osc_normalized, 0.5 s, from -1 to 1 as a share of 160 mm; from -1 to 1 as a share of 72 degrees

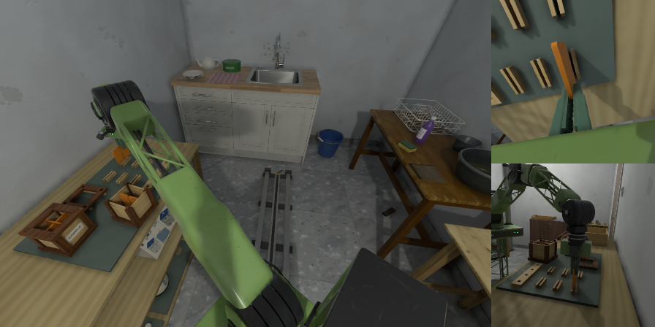R 1122 -102 92, 1 1 -100, 86 51 1, 5. Base. Camera -2 131 767, 51 -57 -64, -74 -67 0

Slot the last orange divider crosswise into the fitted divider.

[-0.539, 0.172, 0.345, -0.003, -0.001, -0.019, 1.00, 0.000, 0.000, 0.000]
